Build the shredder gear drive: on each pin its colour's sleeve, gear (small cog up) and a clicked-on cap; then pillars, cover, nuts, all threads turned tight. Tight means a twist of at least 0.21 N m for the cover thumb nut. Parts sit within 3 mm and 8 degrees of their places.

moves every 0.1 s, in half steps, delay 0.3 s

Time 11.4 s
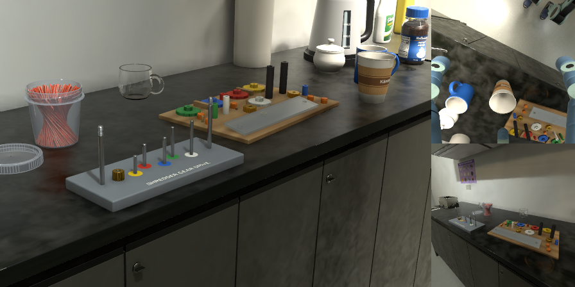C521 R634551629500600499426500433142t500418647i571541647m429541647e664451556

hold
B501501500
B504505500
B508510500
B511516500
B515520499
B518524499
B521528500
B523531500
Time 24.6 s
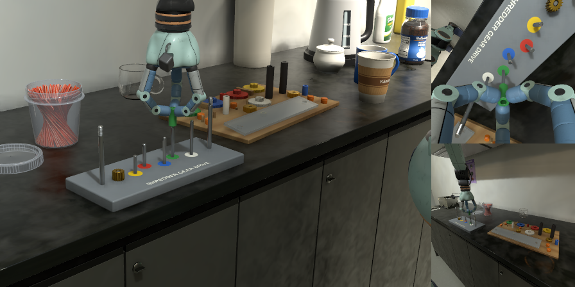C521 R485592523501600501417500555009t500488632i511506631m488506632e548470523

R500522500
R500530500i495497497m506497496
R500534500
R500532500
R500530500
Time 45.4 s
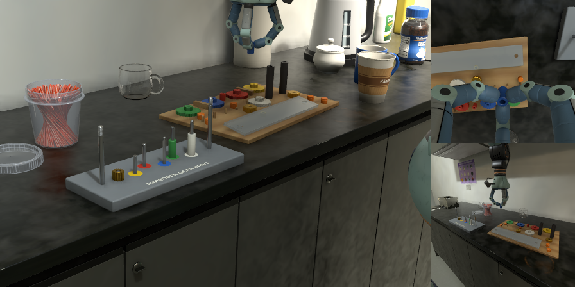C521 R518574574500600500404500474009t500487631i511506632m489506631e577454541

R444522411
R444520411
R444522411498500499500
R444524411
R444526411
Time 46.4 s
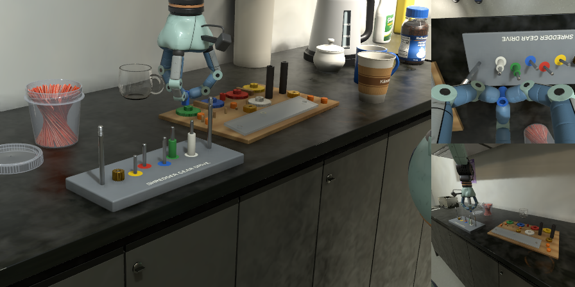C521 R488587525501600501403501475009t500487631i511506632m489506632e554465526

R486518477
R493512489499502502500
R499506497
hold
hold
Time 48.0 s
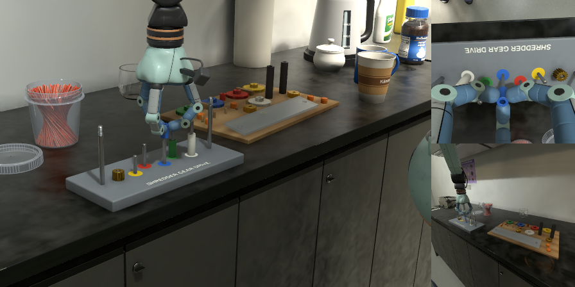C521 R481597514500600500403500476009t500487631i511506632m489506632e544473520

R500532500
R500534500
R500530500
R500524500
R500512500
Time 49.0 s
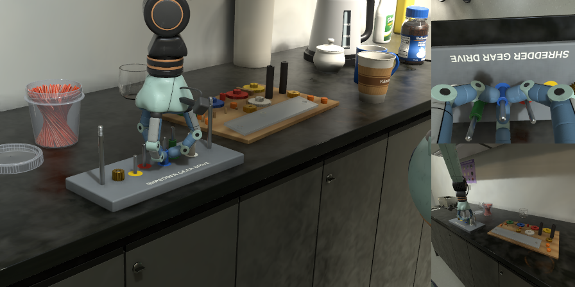C521 R481609514500600500403500475009t500487631i511506632m489506632e539480520

Rt500499500i501500500m499501500
Rt500497500i503501500m497502500
Rt500496500i503502500
Rm498501500
Ri502501500m498501500
Rt500499501
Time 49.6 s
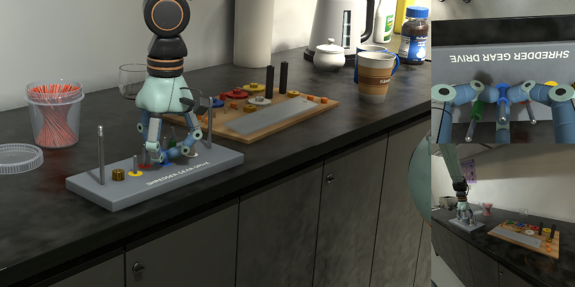C521 R481609514500600500403500476013t500485631i512507632m488507632e539480520

Ri502501501m498501501
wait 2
R500488500
R500472500
R502454501
R503442505
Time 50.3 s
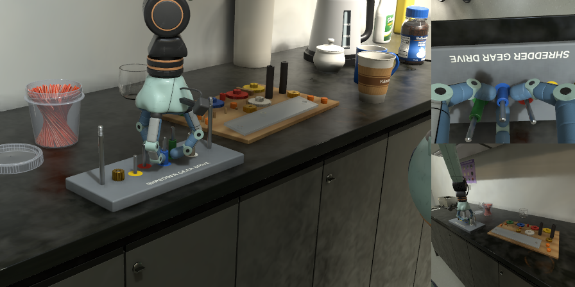C521 R481609514500600500403500476021t500482632i516509633m484509633e539480520

R505428518500504500500
R509426538500508500500
R517440566498514499500
R522460589499518497500
R524480602501522498500
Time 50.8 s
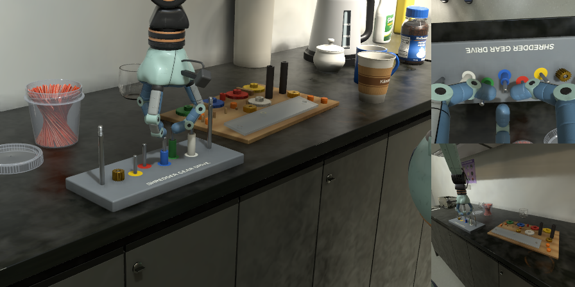C521 R482596516499600500403500477021t500482632i516509633m484509633e545472521

R525494605500524500500
R525500600500526500500
R526504603503528499500
R524508602503530499500
R524512602500530500500
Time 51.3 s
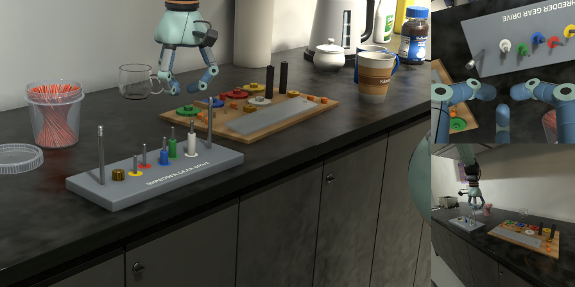C521 R487586539500600499400500494021t500482632i516509633m484509633e554466531

R524514602500530500500
R525516605502530501500
R524516602502530501500
R524518602502530501500
R524518602503528499500
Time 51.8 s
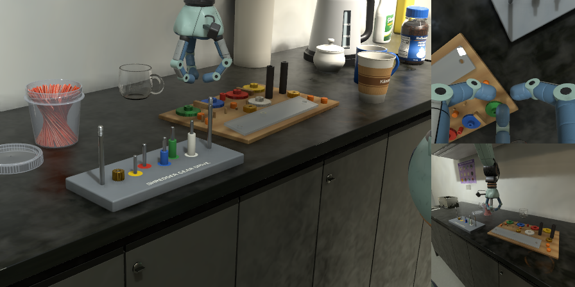C521 R494588568500600499402500522021t500482632i516509633m484509633e556469543

R525520600501526498500
R523522598500524500500
R525526600502522501500
R522528589502518501500
R519528578502514501500
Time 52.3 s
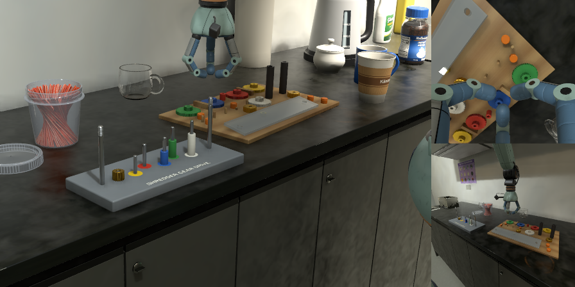C521 R501593596500600499412501548021t500482632i516509633m484509633e557476557

R515530564502508501500
R511530545
R506526527
R502520513
R501510504
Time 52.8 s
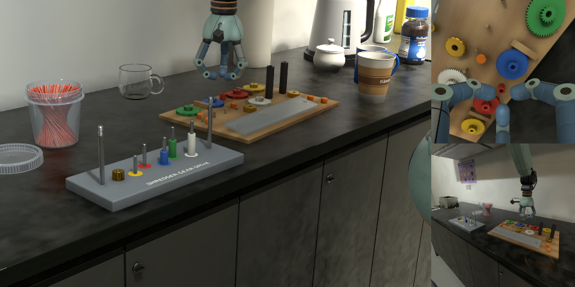C521 R507601619500600500421500561021t500482632i516509633m484509633e557487570

hold
hold
R500500500
R500502500
R500508500
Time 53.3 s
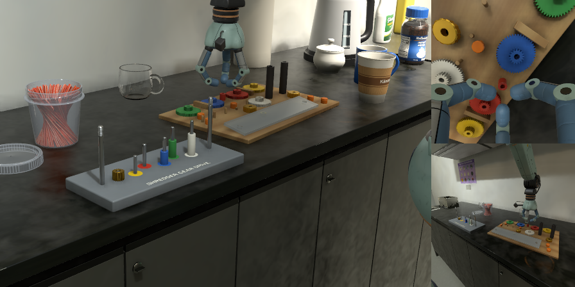C521 R507605623500600500421500561021t500482632i516509633m484509633e557491572

R500514500
R500522500
R501526498
R501522498
R500516500
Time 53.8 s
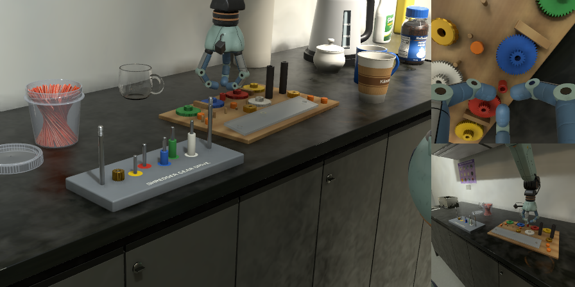C521 R507608623500600500421500561021t500482632i516509633m484509633e557492573

R500510500
R500508500
hold
hold
hold
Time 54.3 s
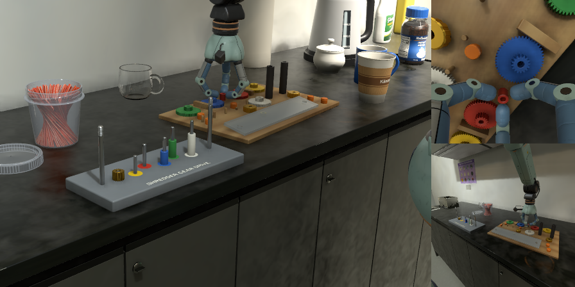C521 R508612623500600500421500561021t500482632i516509633m484509633e556495574

Rt500505500i495498500m505498500
hold
Rt500505500i495497500m505498500
Rt500504500i495497500m505497500
Rt500500499i499499499m502499499
Rt500501498i496498496m504497496
Rt500504497i494496494m506496494
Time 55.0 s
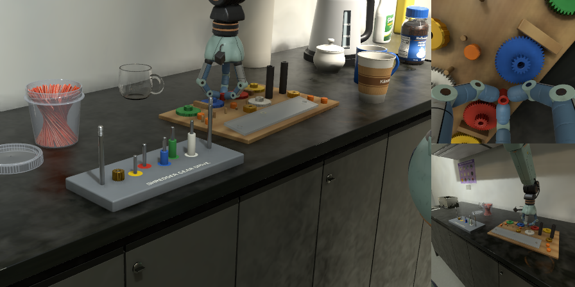C521 R508613623500600500421500561012t500486633i512507633m488507633e555495574

Rt500505497i493496495m506496495
Ri494497496
hold
R500496500
R500488500
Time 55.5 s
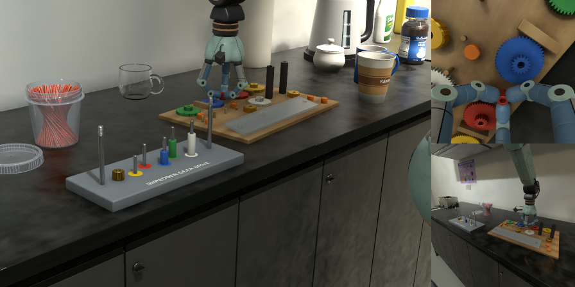C521 R508613623500600500421500561009t500487632i511506632m489506632e555495574

R498478493
R495468482500502500500
R489464463
R481468441
R474472423
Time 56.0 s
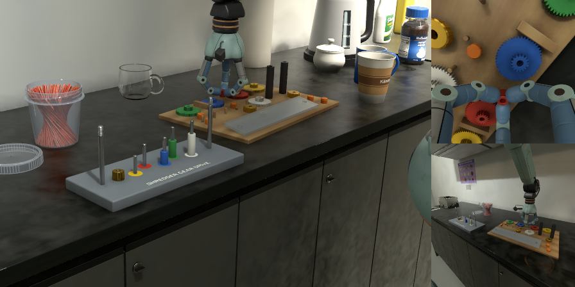C521 R507610622500600500421500561009t500487632i511506632m489506632e556493573

R473476414
R471480407498502499500
R470484404
R472486405498502499500
R470488402
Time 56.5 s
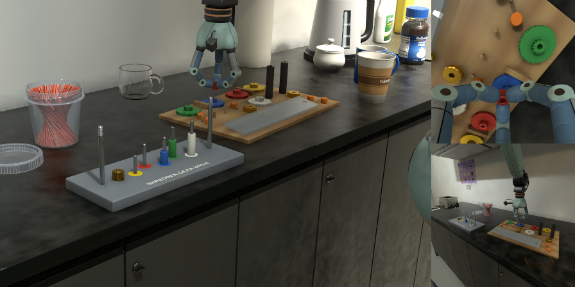C521 R502602605500600501421499561009t500487632i511506632m489506632e555483563

R470490404500502500500
R470490404500504500500
R472490405
R470492404497502501500
R470492404
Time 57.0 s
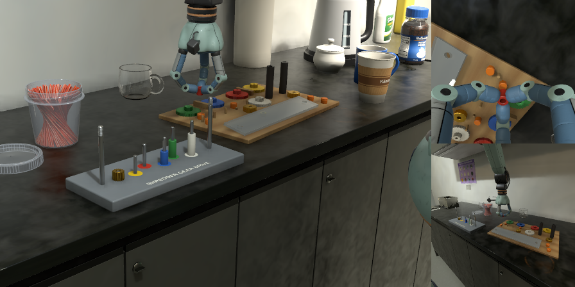C521 R494598578500600501422500563009t500487632i511506632m489506632e552476550

R470492404498502499500
R470492404
R471494407500502500500
R470494404
R470496404497502501500
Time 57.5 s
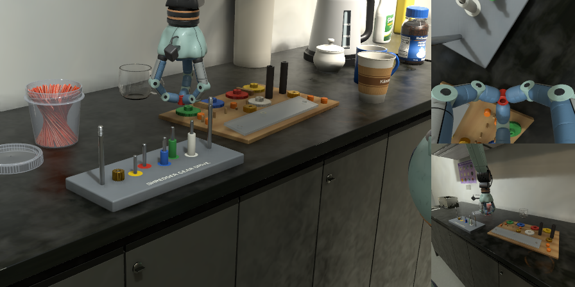C521 R486595552500600500424500565009t500487632i511506632m489506632e548473537

R471498407
R474500416
R479504428
R483506442
R488510458
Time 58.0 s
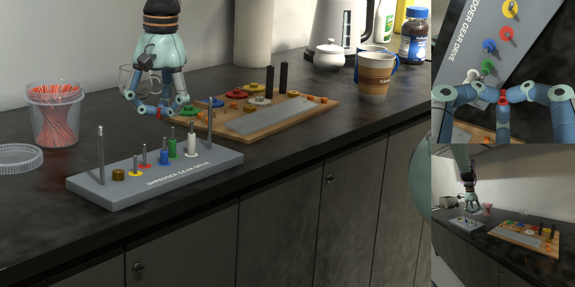C521 R478594526500600500425500566009t500487632i511506632m489506632e544474525

R491510476500502500500
R495510488
hold
hold
hold
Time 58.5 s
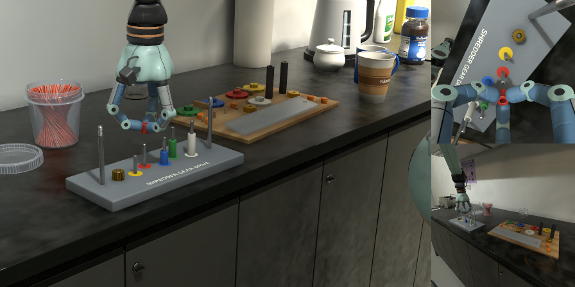C521 R473596512500600500425500567009t500487632i511506632m489506632e541477518

R500506500496500499500
R498512499495500496500
R498514499497500497500
R500514500
R502514501
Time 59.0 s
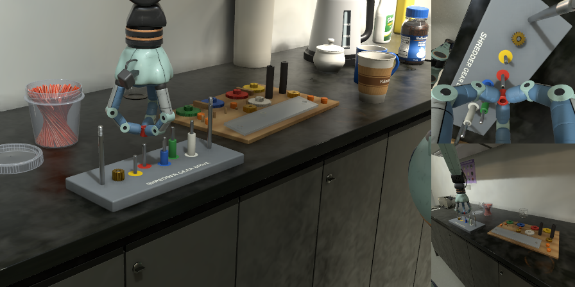C521 R473597511500600499425501567009t500487632i511506632m489506632e540478518

R502512501
R500512500
R498512499t500505497i495498498m505496497
R498518499
R500524500
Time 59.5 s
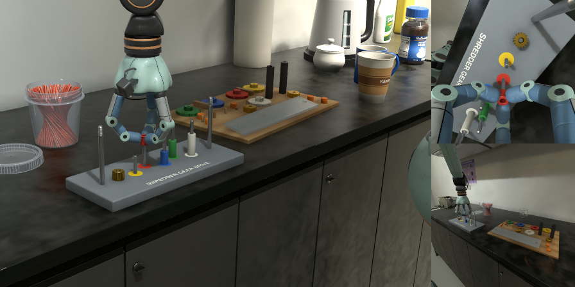C521 R473601511502600498426503567009t500487632i511506632m489506632e538481518

R500526500
R500528500
R500524500t500504497i494497496
R500518500
R500512500
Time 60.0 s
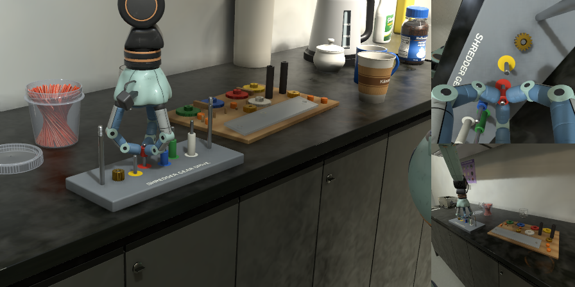C521 R473606511502600498426503567009t500487632i511507632m489506632e536484518

R500506500
hold
hold
Rt500502498i497498498m503498498
Rt500500501i499500500m501500500
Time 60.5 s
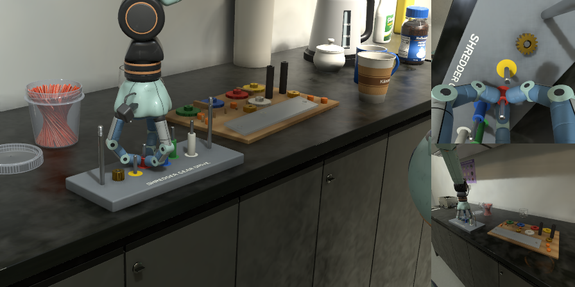C521 R473611511502600498426503567009t500487631i511506632m489506632e534486518

Rt500498500i502501500m498501500
Rt500496500i504502500m496502500
Rt500490500i510506500m490506500
Rt500481503i520512505m480512505
Rt500479511i524514513m476514513
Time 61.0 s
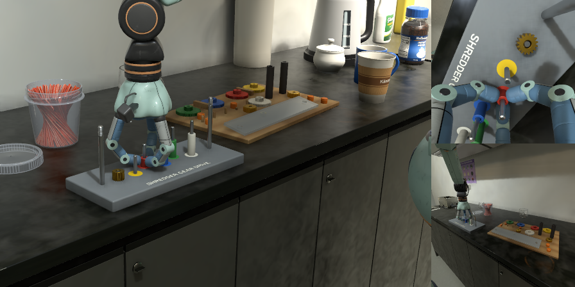C521 R473611511502600498426503567011t500486632i512507632m488506632e534486518

Rt500475514i520511512m480512512
Ri516509509m483510510
Rt500487505i519510507m479513508
Rt500488502i518510505m478513505
Rt500489500i518511503m477514504
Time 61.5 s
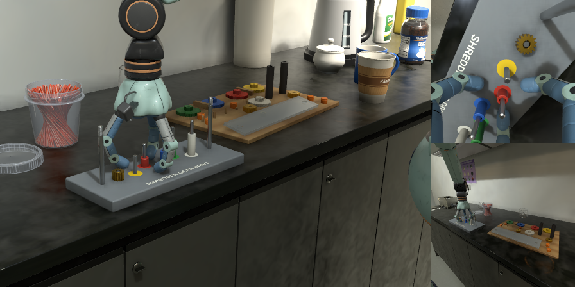C521 R473609511501600498426502567055t500462641i530518641m471516640e535486518

Rt500484500i512506502m484509503
Rt500499500i508503500m488506501
Rt500504501i507502500m488505501
Ri507502500m489505501
R502522501m490504501
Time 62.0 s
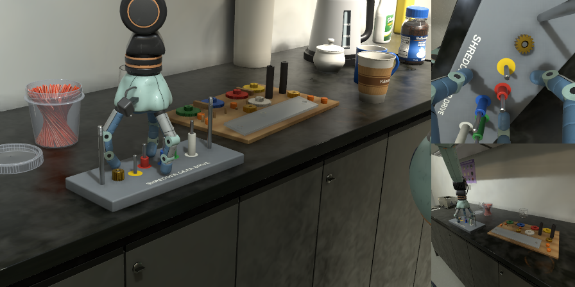C521 R473608511500600499426501567082t500445646i541525647m462523646e535485518

Rm491504501
R504516499
R504504499i503500501m494502502
R503484499i502499501
R502458501i500498500m497499501
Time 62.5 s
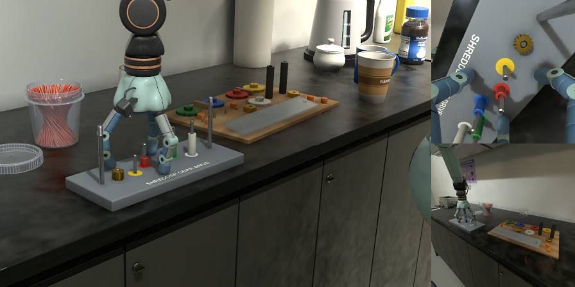C521 R473608511500600499426501567089t500449647i546527646m454527646e535485518

R505434506498502499500i496498500m505497500
R508418513498506499500m507497500
R516418530498512499500
R526428550500518500500m503499500
R537444568501524498500m502499499
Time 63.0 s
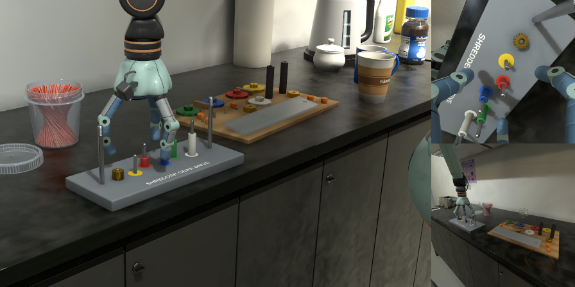C521 R473600511501600498426502567093t500449647i548526647m450528647e539480519

R542462580501526498500i499500499
R545476588500528500500
R545488588502530501500
R545496588503532499500
R547502589503534499500
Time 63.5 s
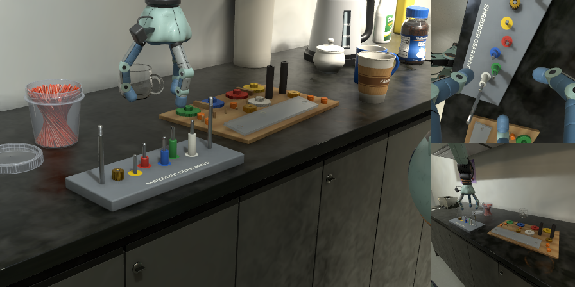C521 R481582526501600497439503579086t500449647i545525647m456525647e551467526

R545506588503532499500
R545508588502532501500
R547512589502534501500
R546516586503532499500
R544518585501530498500
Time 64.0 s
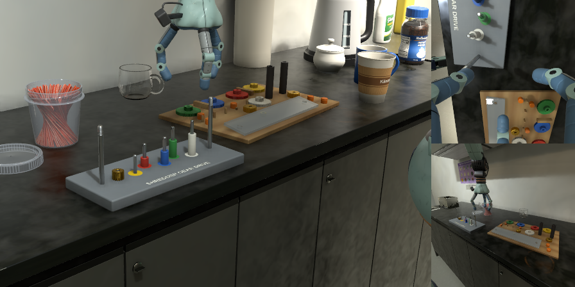C521 R494581551500600498466502594086t500449647i544525646m456525646e560463535

R545522588501530498500
R544526585503528499500
R544534585502526501500
R539540575502522501500
R534548565503520499500
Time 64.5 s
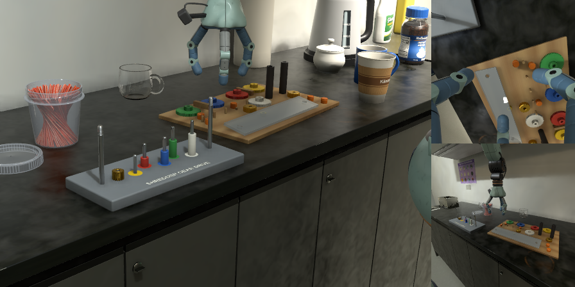C521 R507585575500600498496502600086t500449647i544525646m456525646e564464546

R525548548503514499500
R516546530
R507540517502502501500
R503530509
R501518503
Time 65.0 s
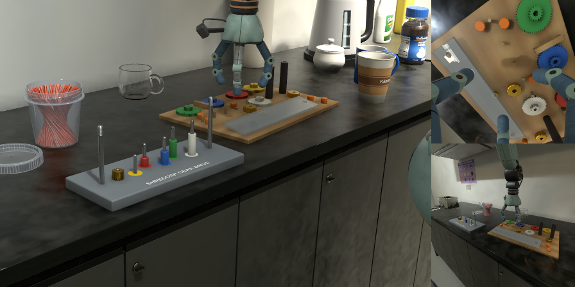C521 R517597594500600499516501599086t500449647i544525646m456525646e563470557

hold
hold
hold
R501510498
R501520498
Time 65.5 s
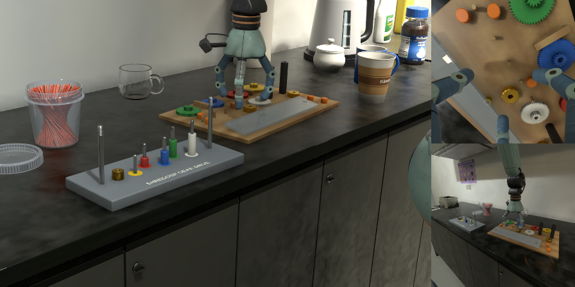C521 R518604597500600500517500599086t500449647i544525646m456525646e561474560

R501524498
R500520500
R500514500
R500510500
R501506498
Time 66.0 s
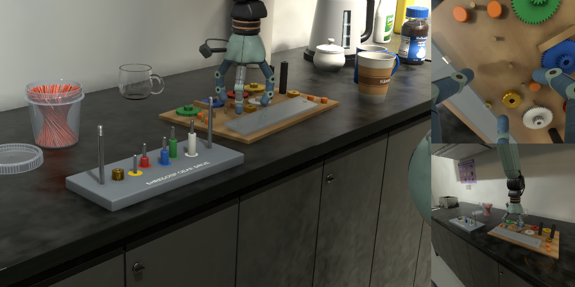C521 R518607597500600500517500599086t500449647i544525646m456525646e560476561

R504502495
R509500492
R511502491
R514502490
R514502488
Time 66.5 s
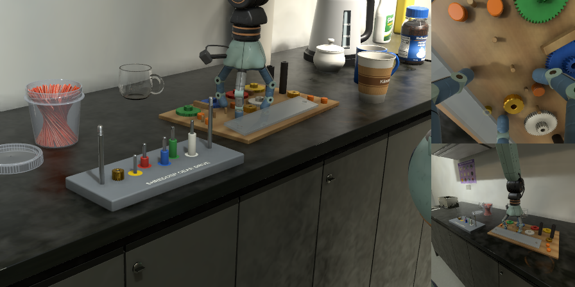C521 R518610596500600500517500599086t500449647i544525646m456525646e559477562

R514504488
R512502489m499500500
R509500492498500499500
R506500495
R502498501
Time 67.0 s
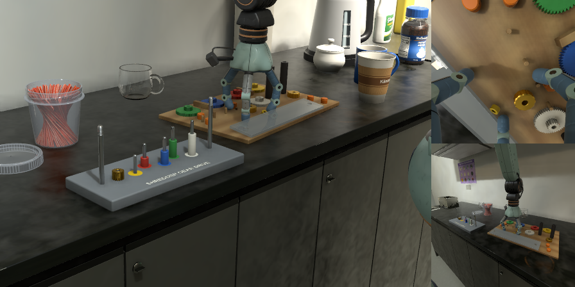C521 R522610593500600500517500599086t500449647i544525646m456525646e561475561

R497496503
R497496503
hold
hold
hold
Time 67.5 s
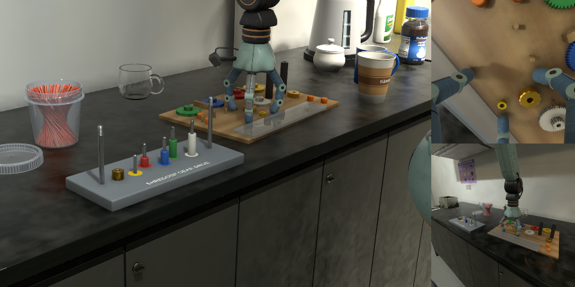C521 R523610592500600500517500599086t500449647i544525646m456525646e561475561

R500492500500498500500t500511495i489494494m511494494
R503484499500496500500t500512494
R506482500500492500500t500511492i488493490m511494491
R513484500500486500500t500511491i488493491m512493491
R516486501500482500500t500511492i490494493m510494493
R518486502500482500500t500508495i491495497m509495496
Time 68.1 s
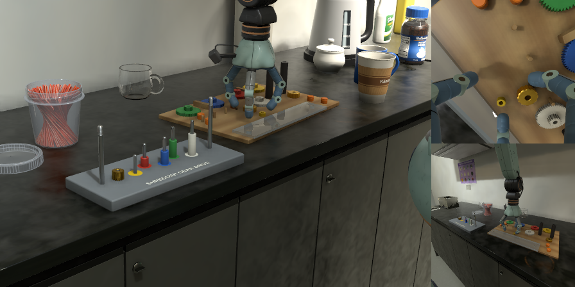C521 R523608592500600500516500599067t500458643i536521642m464521642e562474560

R518490502500484500500t500504498i491495499m508495499
R518494502500486500500t500503499i489494499m511493499
R514500502501490498500t500504499i489494499m511494499
R508506501t500506500i495497500m505497500
R503506499500498500500t500512500i496497500m505497500
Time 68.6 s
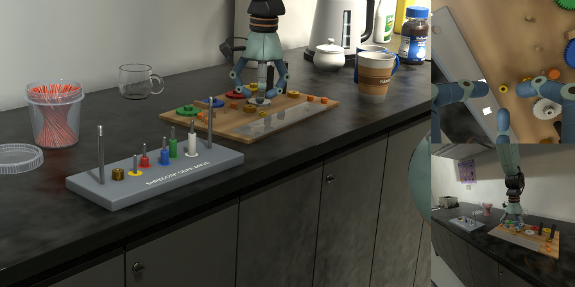C521 R527604593500600500501500600035t500472633i521512633m479512633e566470559

R500502500t500511500i497498500
Rt500500499i498499499m502499499
Rt500500498i495497497m505497497
R500502500t500501500i499500500m501499500
R500508500t500504499i497499498m503498498
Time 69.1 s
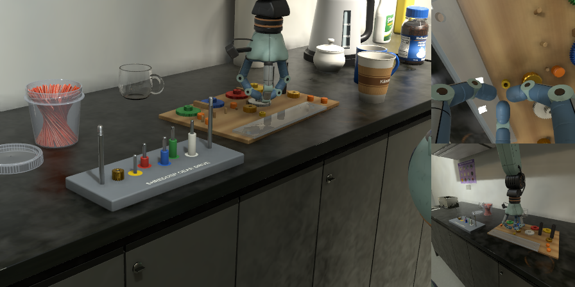C521 R529604593500600500496500600011t500484633i511506633m489506633e566470559

R500512500t500505498i496498497m504498497
R500510500t500504501i502501501m499501501
R500508500t500500501i500500501m500500501
Rt500501502i502501502m498502502
hold
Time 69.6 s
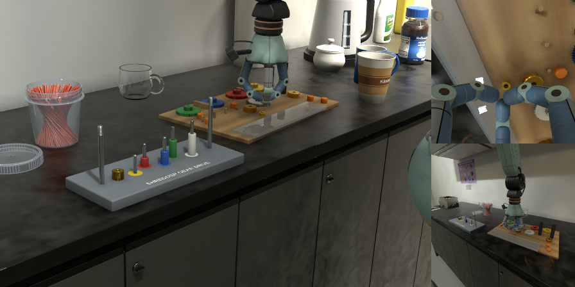C521 R529606593500600500496500600004t500487631i507504630m493504631e566471560

hold
hold
R500494500500498500500
R500488500500494500500
R499488504500490500500
R498492506500484500500
